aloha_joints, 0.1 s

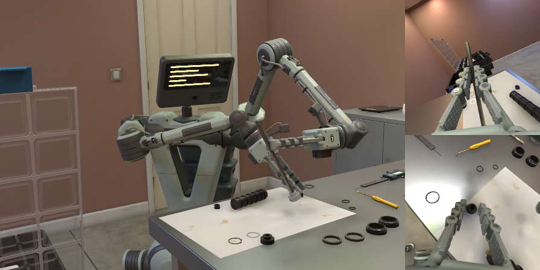R joints 92 -21 -74 72 -102 65 13, 419 419 27, 10 65 -75, 99 -14 0, 29. L joints 149 19 134 98 93 103 -145, 568 380 176, 66 -76 1, -74 -64 -21, 9. Torso joints 251. Camera 1610 503 402, -94 -27 -19, -27 96 -3
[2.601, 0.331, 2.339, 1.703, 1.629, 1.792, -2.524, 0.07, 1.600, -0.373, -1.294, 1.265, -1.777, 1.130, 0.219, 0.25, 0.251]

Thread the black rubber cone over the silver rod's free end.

[2.601, 0.331, 2.339, 1.704, 1.629, 1.792, -2.524, 0.00, 1.600, -0.373, -1.294, 1.265, -1.777, 1.130, 0.219, 0.20, 0.251]
